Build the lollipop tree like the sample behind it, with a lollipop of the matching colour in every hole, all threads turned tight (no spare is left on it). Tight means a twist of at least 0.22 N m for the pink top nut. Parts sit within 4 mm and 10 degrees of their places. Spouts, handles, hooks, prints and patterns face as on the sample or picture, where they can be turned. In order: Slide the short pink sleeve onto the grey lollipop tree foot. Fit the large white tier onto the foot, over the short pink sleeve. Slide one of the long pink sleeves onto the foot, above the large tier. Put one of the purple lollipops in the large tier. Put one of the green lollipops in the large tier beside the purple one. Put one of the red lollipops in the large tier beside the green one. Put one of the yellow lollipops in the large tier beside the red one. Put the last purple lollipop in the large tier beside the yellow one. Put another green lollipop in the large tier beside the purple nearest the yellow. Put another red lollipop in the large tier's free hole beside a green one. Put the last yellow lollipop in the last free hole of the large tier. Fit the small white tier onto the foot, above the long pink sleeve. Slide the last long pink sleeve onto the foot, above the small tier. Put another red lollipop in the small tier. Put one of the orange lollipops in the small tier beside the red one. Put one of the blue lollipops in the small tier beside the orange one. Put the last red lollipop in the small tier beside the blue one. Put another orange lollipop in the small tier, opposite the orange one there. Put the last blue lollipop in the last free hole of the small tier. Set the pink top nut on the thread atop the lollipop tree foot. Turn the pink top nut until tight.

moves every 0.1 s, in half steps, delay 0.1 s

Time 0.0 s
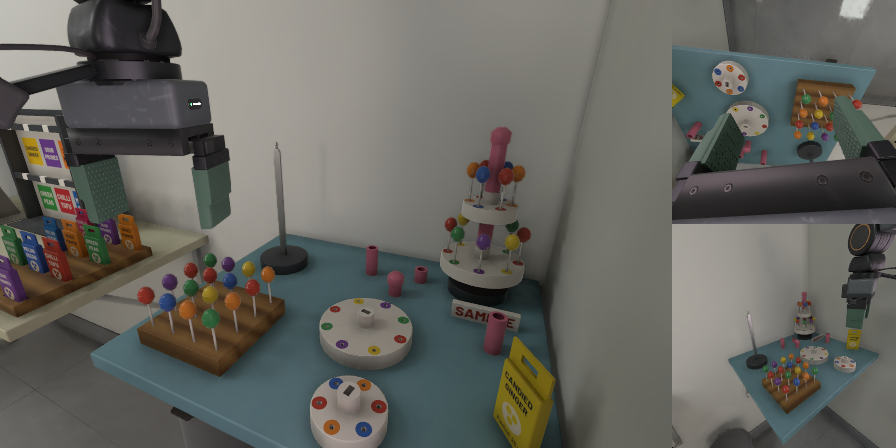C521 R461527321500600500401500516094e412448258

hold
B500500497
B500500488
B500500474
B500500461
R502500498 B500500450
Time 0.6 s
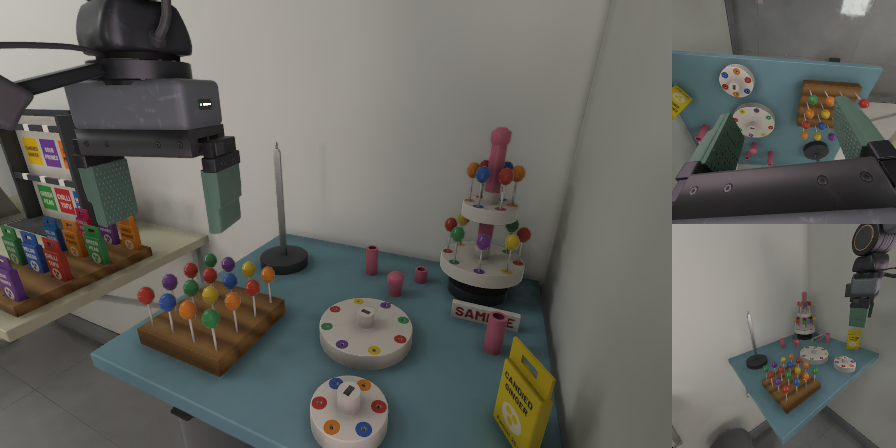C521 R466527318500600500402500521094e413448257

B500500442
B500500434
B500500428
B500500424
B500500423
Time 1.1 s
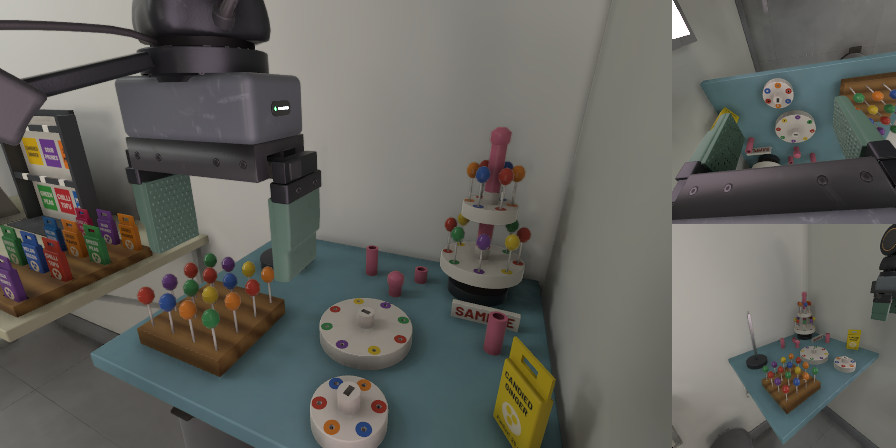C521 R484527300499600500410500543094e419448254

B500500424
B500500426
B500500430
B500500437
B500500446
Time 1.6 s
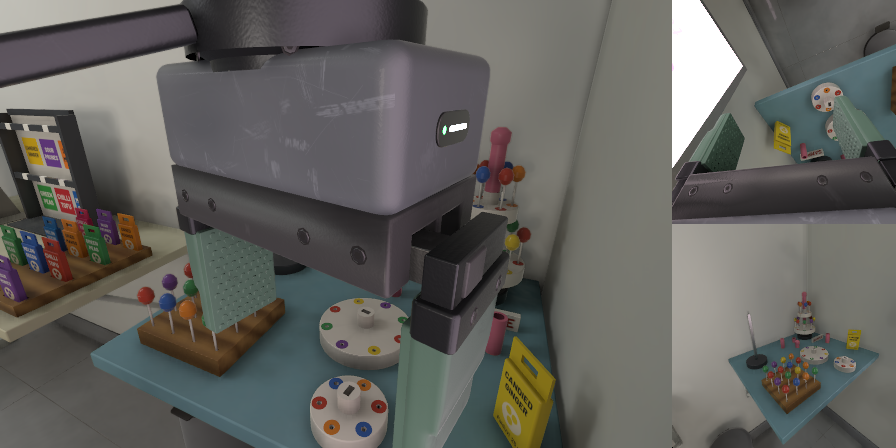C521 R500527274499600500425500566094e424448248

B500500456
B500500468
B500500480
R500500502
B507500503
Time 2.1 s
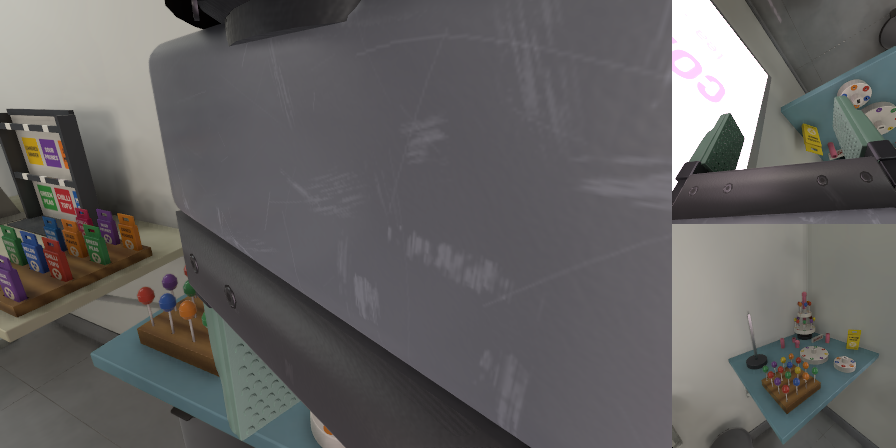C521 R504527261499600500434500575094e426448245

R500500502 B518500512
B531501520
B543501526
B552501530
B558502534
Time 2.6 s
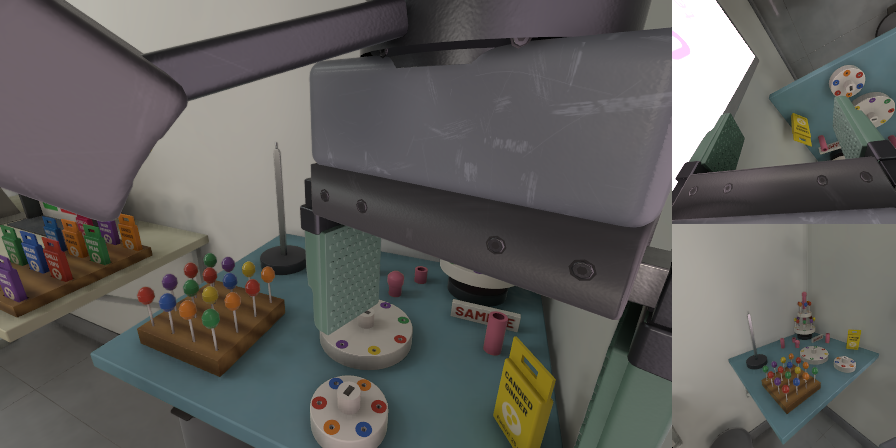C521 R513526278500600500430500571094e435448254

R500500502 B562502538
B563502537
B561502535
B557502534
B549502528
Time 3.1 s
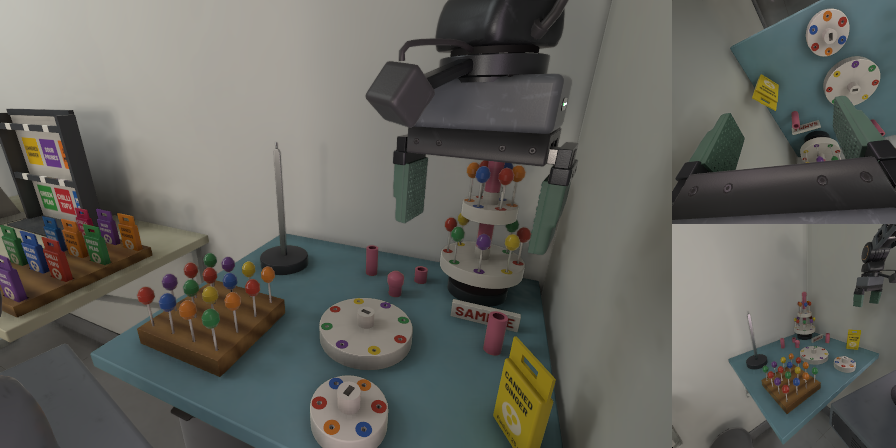C521 R529527317499600500420500561094e454448282

B539501522
B528501515
R501498496 B515500508
hold
hold
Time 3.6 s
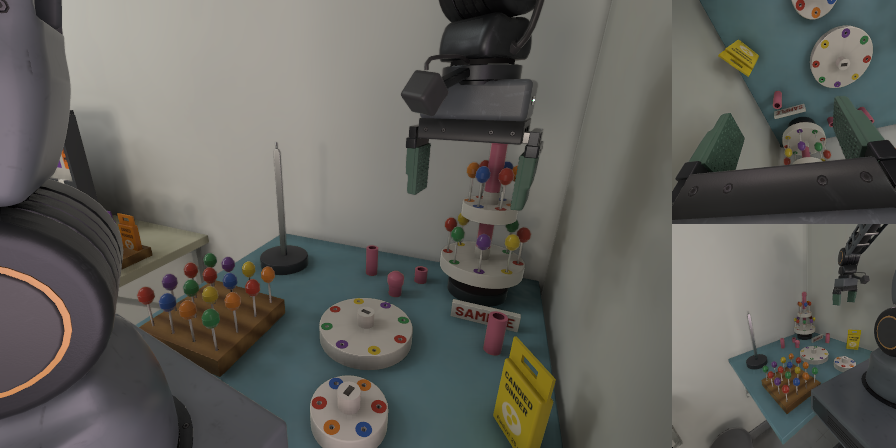C521 R535527336499600500417500555094e464448299

hold
hold
hold
hold
R500506512498492500500
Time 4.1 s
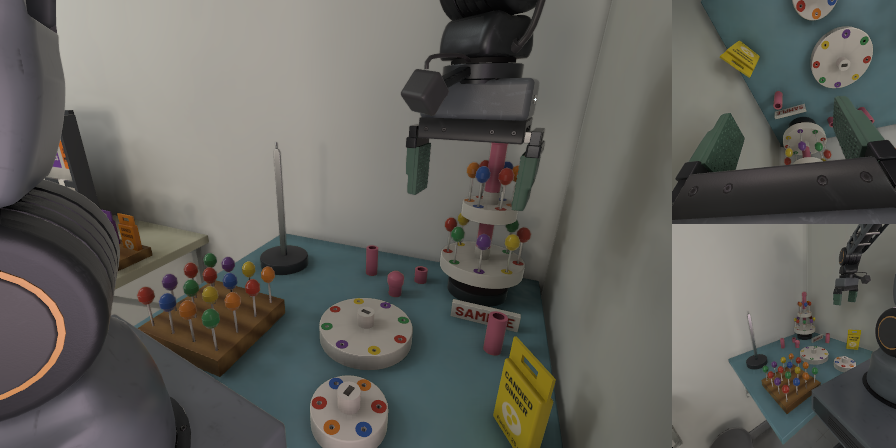C521 R535526335499600500417500556094e464448299

R500514526498482502460
R502530545495470503460
R504548559494460503460
R504562575490450503500
R502566585488444502460
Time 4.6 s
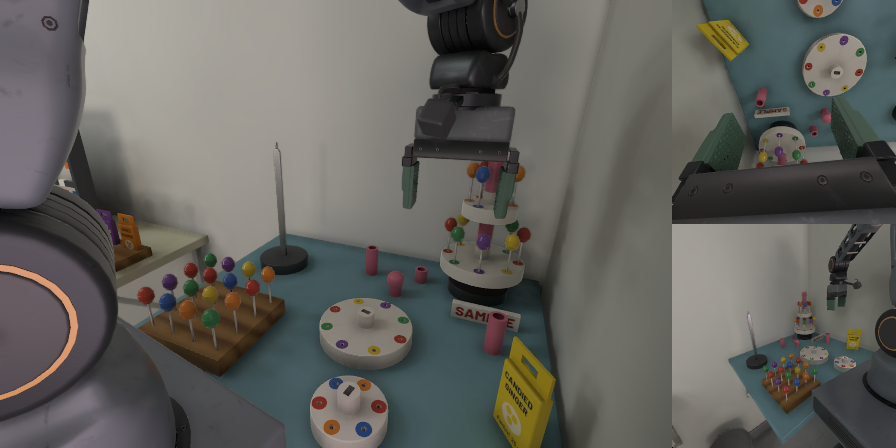C521 R535534346498600495405500532085e470450304

R498566589484442502460
R496564588482442501466
R491562590478442499500
R491560590477442495500
R495558592477442493500
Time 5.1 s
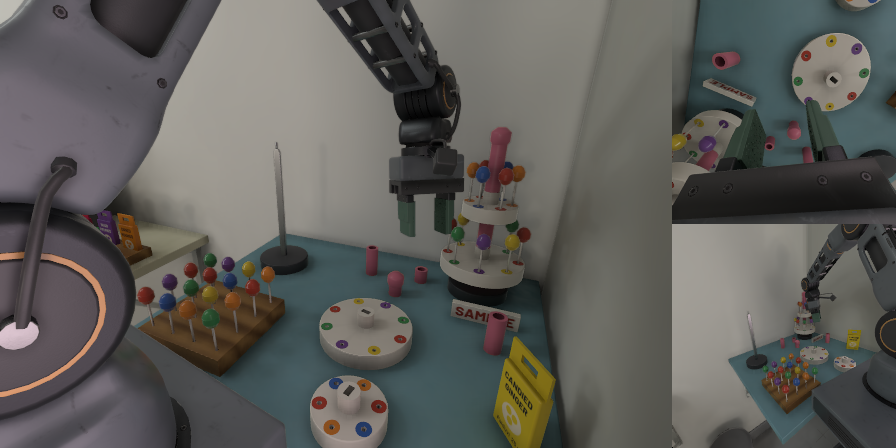C521 R534552370504597477402499478040e481461324

R501556593477444489500
R511556592478442487500
R526554590480442485500
R544552589482442483500
R555552584486444482500
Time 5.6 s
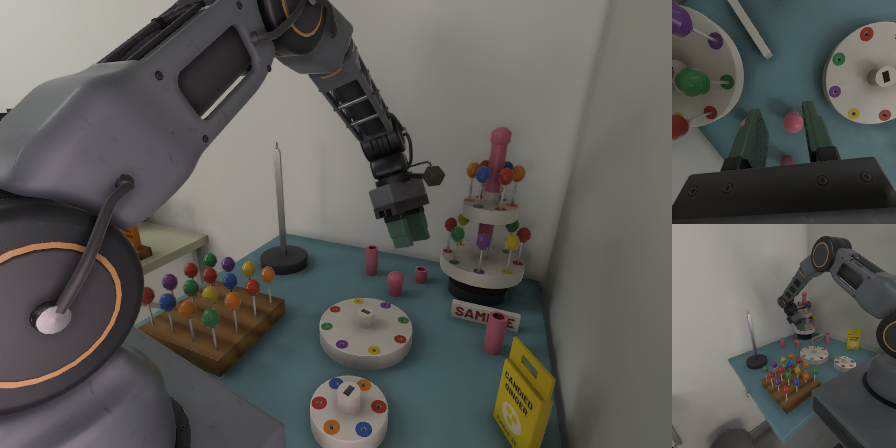C521 R537567395530589466428499431038e484479346

R552556572490452482500
R545556555494464485500
R528550530497480492500
R514538512499492496500
R506520503
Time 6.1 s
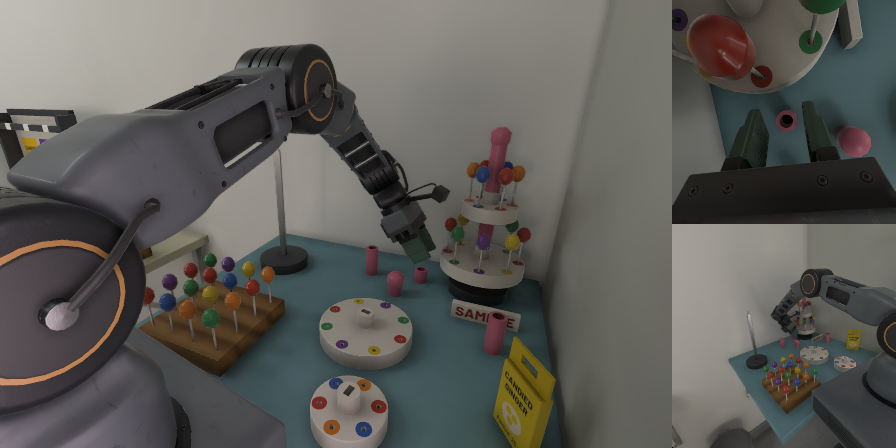C521 R547582409550582473454499411038e486499357

hold
hold
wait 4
R502498498
hold
hold
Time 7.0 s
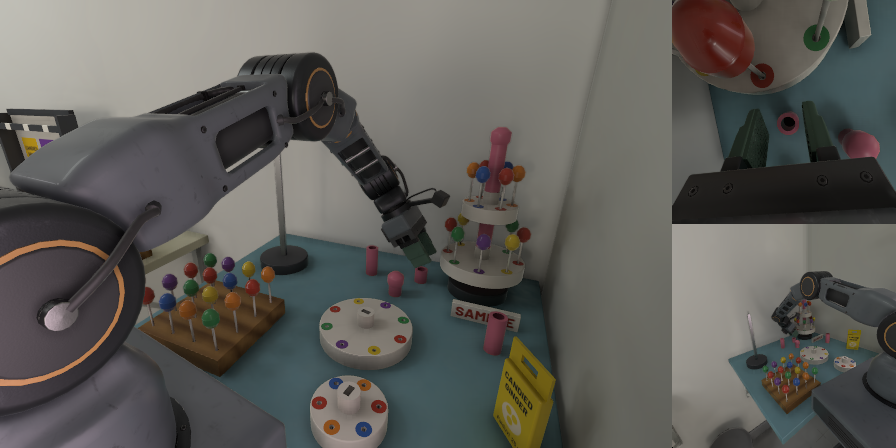C521 R548583409551582473454499411038e487501358

hold
R498518498500498500500
R498534498
R498538498
R500532500
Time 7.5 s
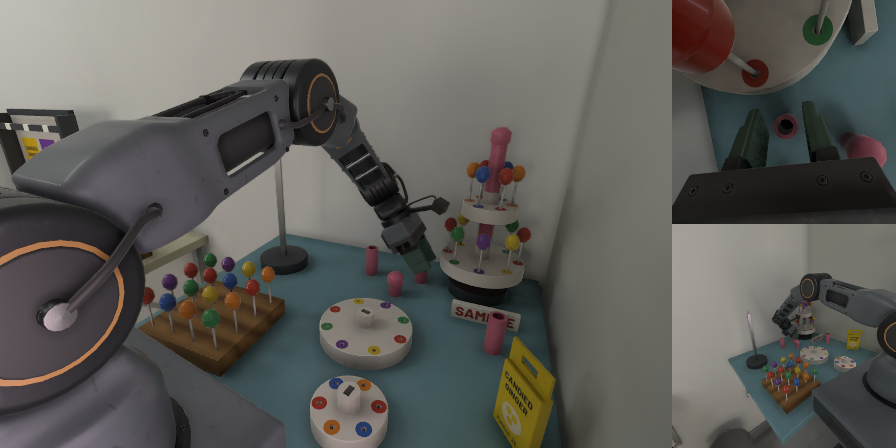C521 R548588409551582474455499411038e487503358

R500520500
hold
hold
R500498500500500500479
hold
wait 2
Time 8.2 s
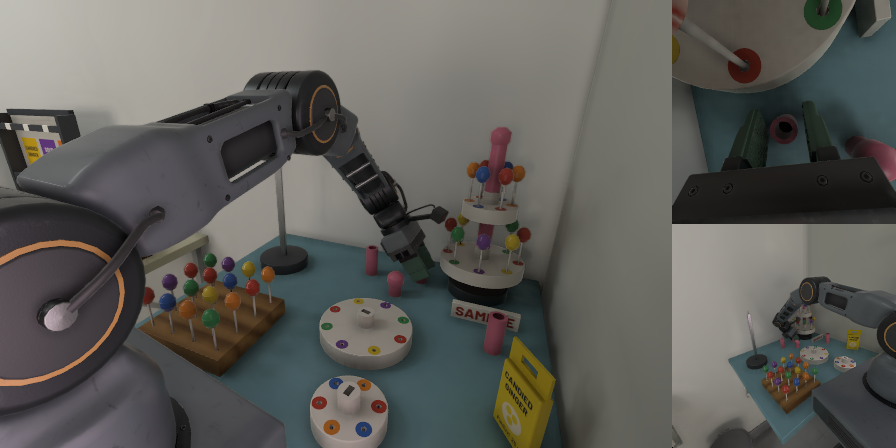C521 R548591409551582474455499411038e488505359

hold
hold
hold
hold
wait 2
R498484500
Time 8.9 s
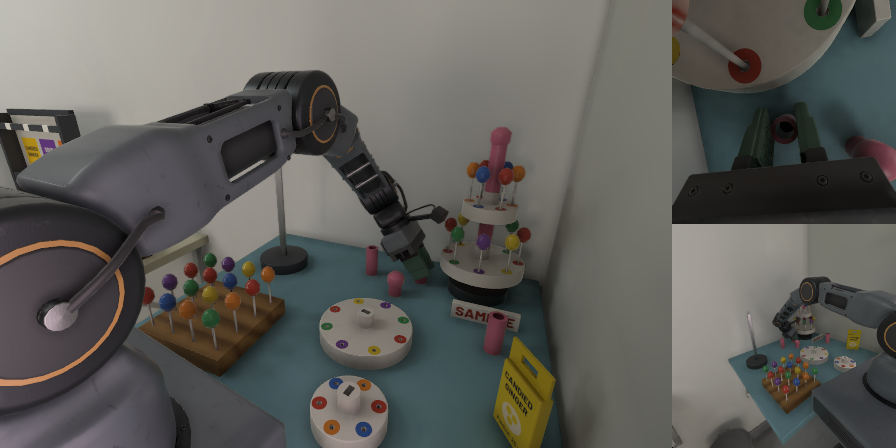C521 R548591409551582474455499411025e488505359

R492464499
R470442498
R444434496
R419444491500496500500
R401464484500490500500
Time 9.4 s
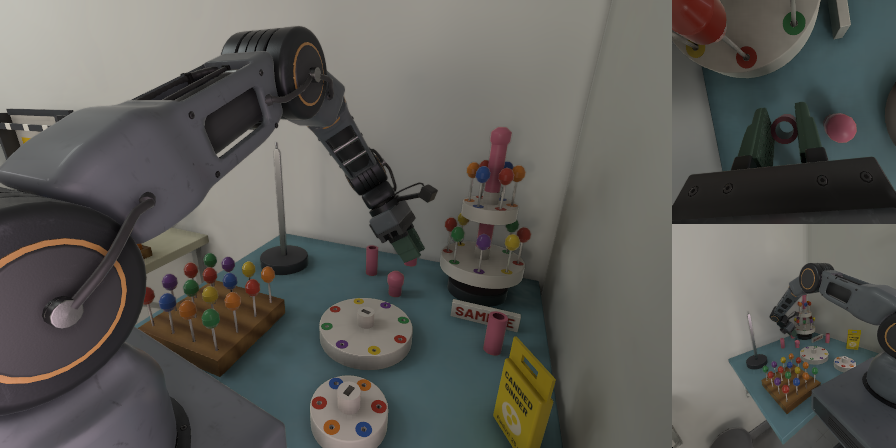C521 R539579408551582474455500411025e483495357

R392494479498482500500
R390522476498476502500
R397542487500478502500
R411552500500484500500
R441554504500492500500
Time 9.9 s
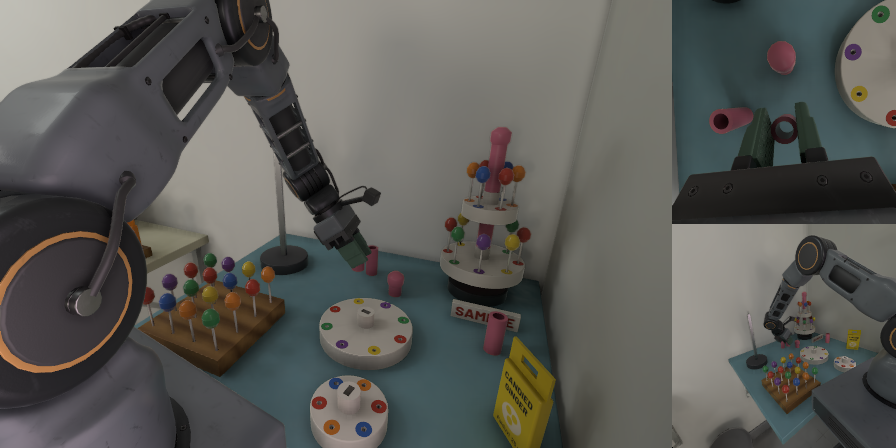C521 R511582404555582483472500404025e469480354

R471548502
R492534501
R498522502500498502513
R500510502
R500504500500500500500
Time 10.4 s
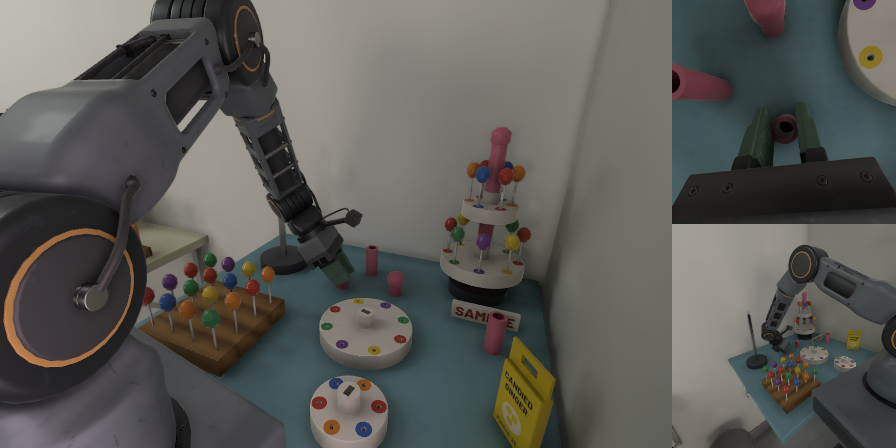C521 R505591404555582485474499403025e466485358

hold
hold
hold
hold
hold
R500486500
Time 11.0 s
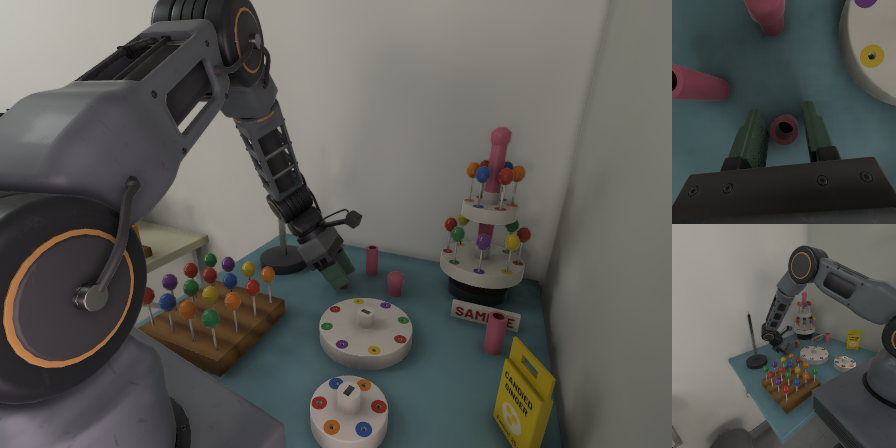C521 R505592404555582485474499403038e466486358

R500470500500500498500
R502458498499498492500
R502456498495496481504
R502462498491492466500
R502472498488486454500
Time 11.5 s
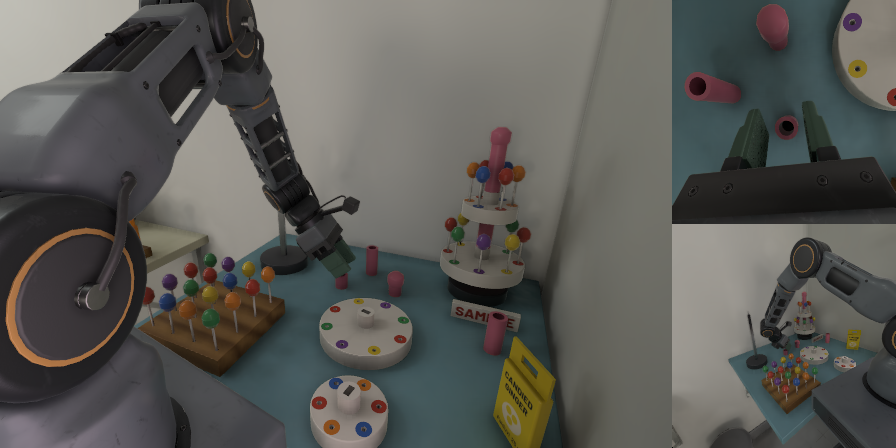C521 R506584404561578484476500403038e464482356

R500490502491484452500
R497504504493484461500
R498516502497490477500
R500520502499496492500
R502514500
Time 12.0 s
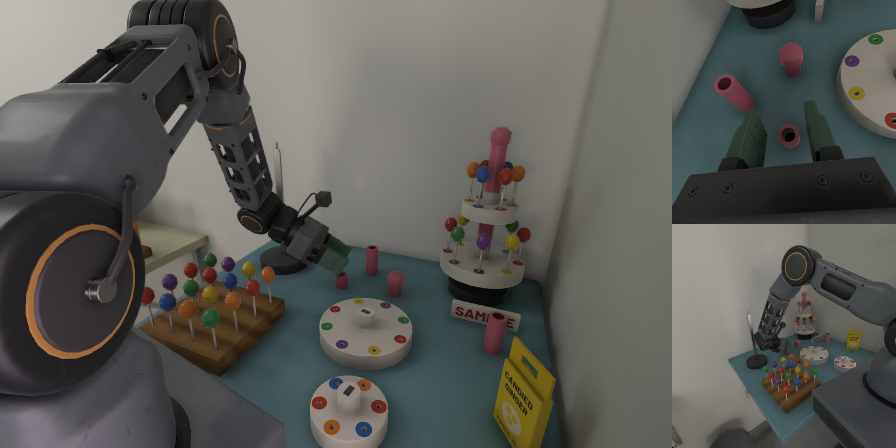C521 R505582405585551489488499401042e458487361

hold
hold
R500518500
R500534500
R500538502
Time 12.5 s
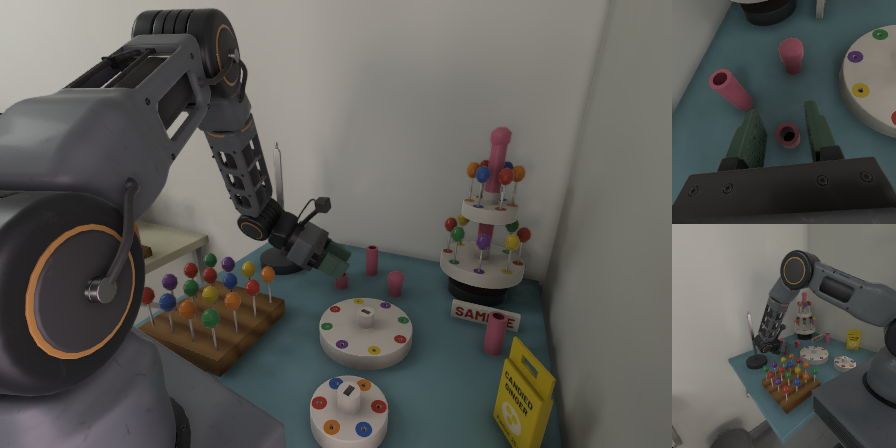C521 R506585405586550489488499401042e458490362

R498532500
R498520500
R500508500
hold
R500500498500500500475
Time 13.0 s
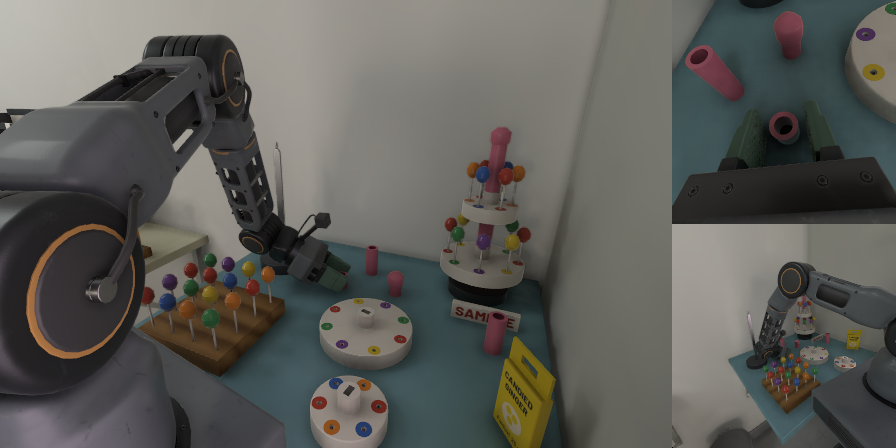C521 R505592405586550489488499401042e458495364

hold
hold
hold
hold
hold
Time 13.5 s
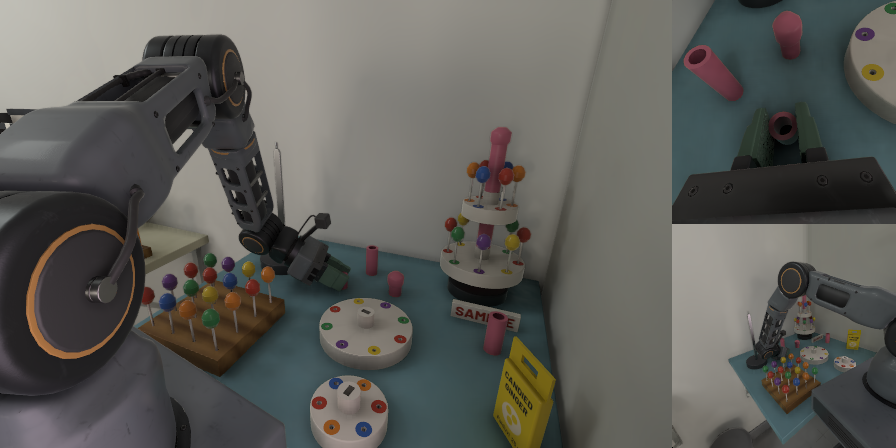C521 R505592404586550489488499401025e458495364

hold
hold
R500482500
R498460502
R494430503
R486406502
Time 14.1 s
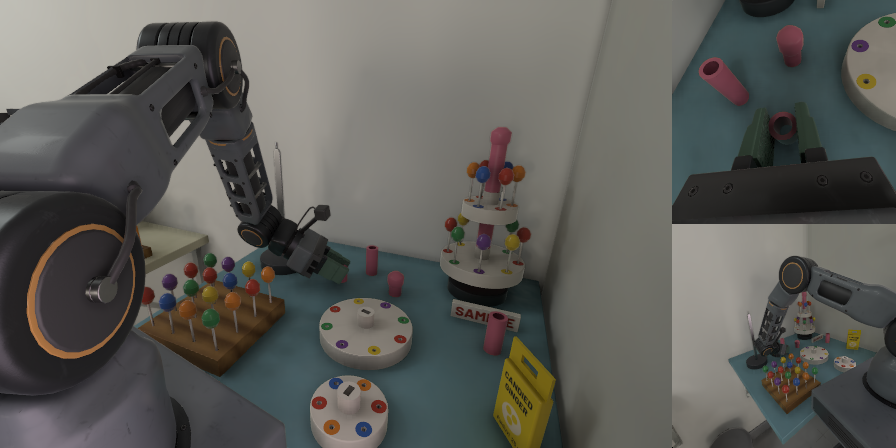C521 R505586405586550489488499401025e458492363

R477386505
R469380508
R462378511
R456380512500498500500
R449384517500496500500
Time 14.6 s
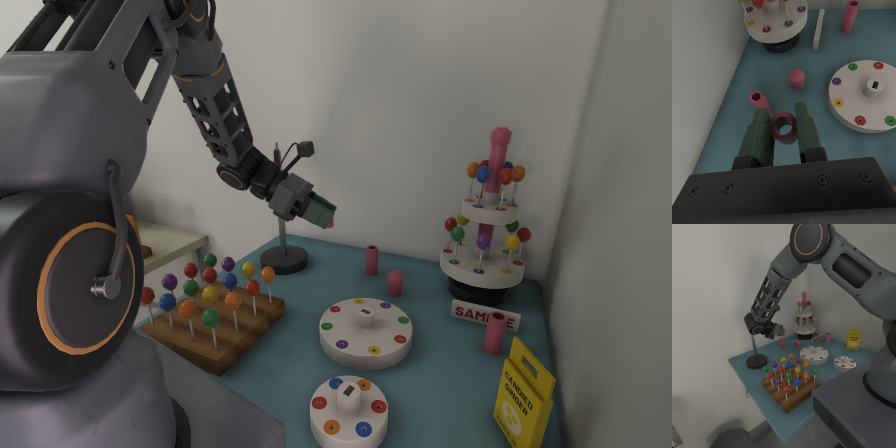C521 R497555407586550490488499401025e453474351

R445388520500496500500
R441392530498494500500
R440396540500494498500
R441410558500496498500
R445426575500498500500
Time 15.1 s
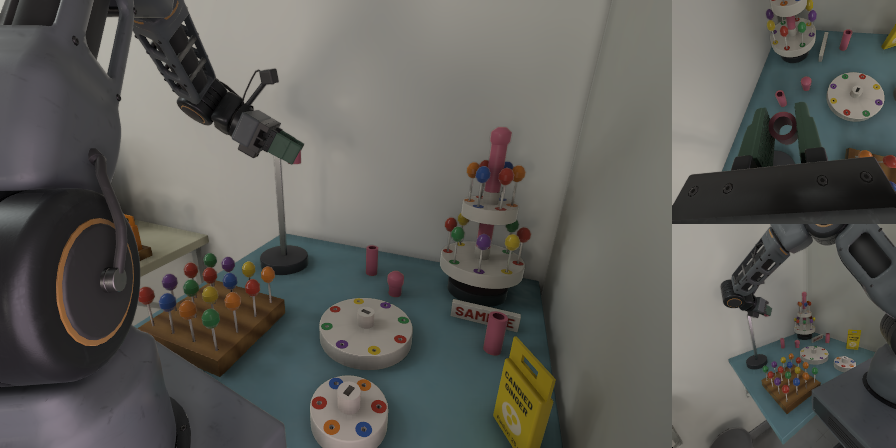C521 R481525415586550494494500400025e447465341

R455454576500498500500
R466476566
R480498544
R493514523
R499514508
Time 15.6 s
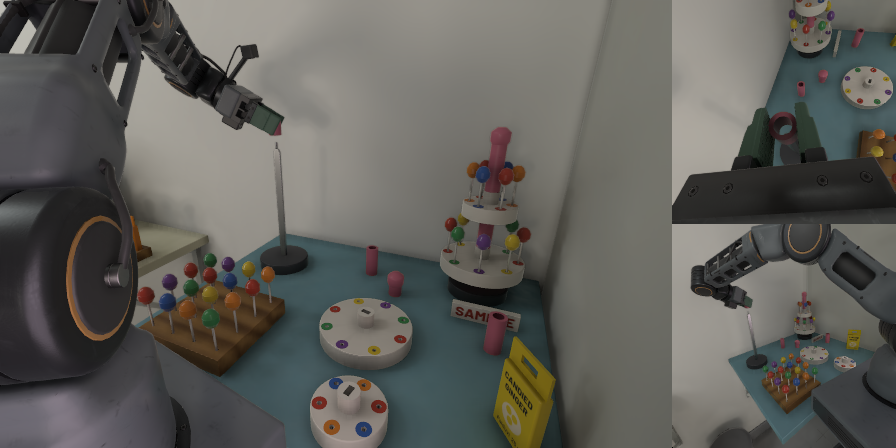C521 R472517431586550495495499400025e442475351

hold
hold
hold
R502512498
R502522498
R502528500
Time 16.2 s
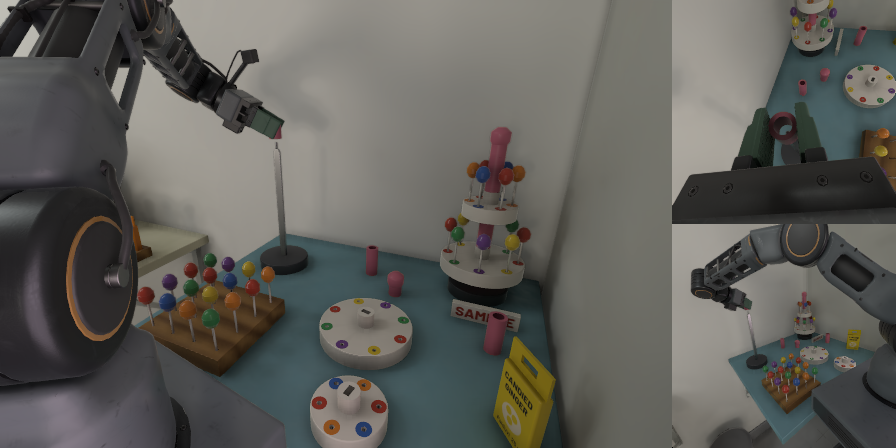C521 R472519432586550495495499400025e442476352

R500530500
R500536500
R500544500
R500560500
R500576500
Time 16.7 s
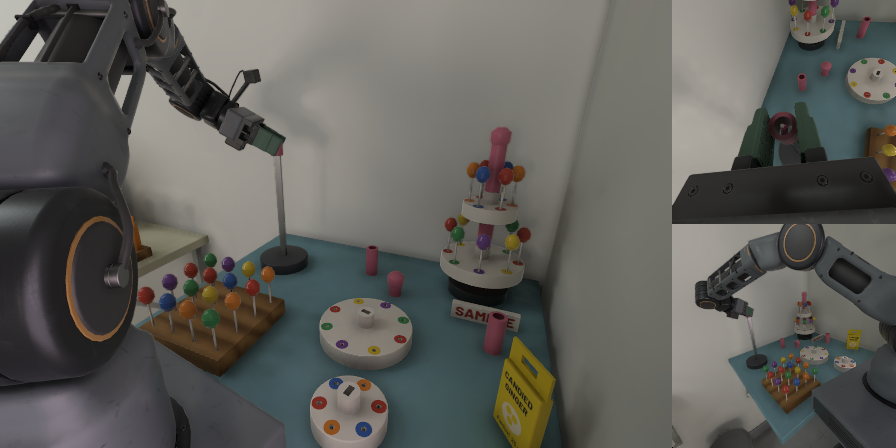C521 R472529432586550495495499400025e441478354

R500584500
R500586500
R500586500
R500584500
R500584500
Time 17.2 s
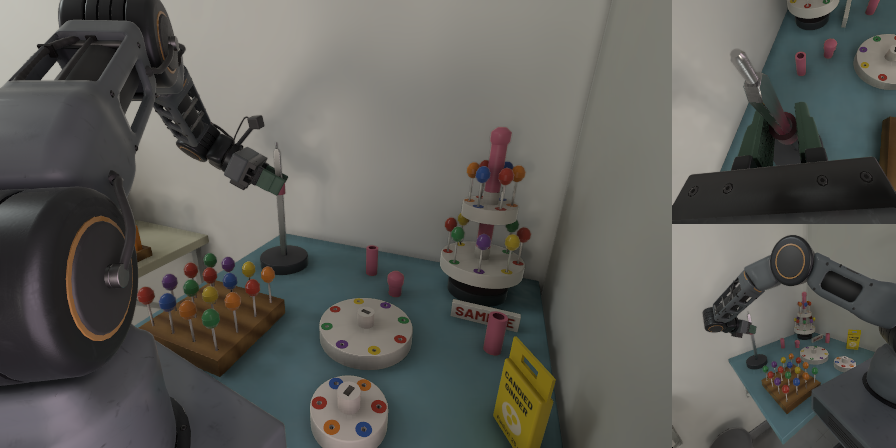C521 R472551431586550495495499400025e440487360

R500586500
R500586500
R500584500
R500578500
R500570500
